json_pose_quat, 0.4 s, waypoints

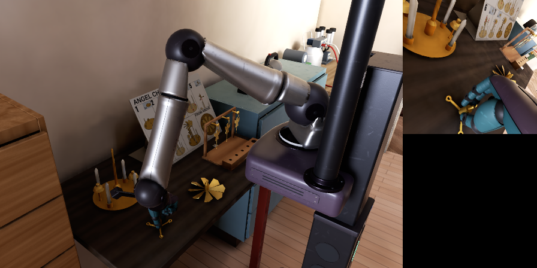R 345 293 27, 0 0 -100, 51 -86 0, 10, tips 15 32 125, 24 57 126, 6 58 125, -10 40 66, -22 39 60. Base. Camera -196 796 740, 53 -69 -49, -79 -62 2
{"arm": {"position": [0.345, 0.293, 0.027], "rotation": [0.002, -0.964, -0.266, 0.001], "gripper": 0.010, "thumb": [0.015, 0.032, 0.125], "index": [0.024, 0.057, 0.126], "middle": [0.006, 0.058, 0.125], "ring": [-0.010, 0.040, 0.066], "little": [-0.022, 0.039, 0.060]}, "base": [0.000, 0.000, 0.000]}

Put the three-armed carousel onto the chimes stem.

{"arm": {"gripper": 0.000, "thumb": [0.015, 0.040, 0.123], "index": [0.023, 0.050, 0.125], "middle": [0.006, 0.055, 0.125], "little": [-0.021, 0.040, 0.059]}}
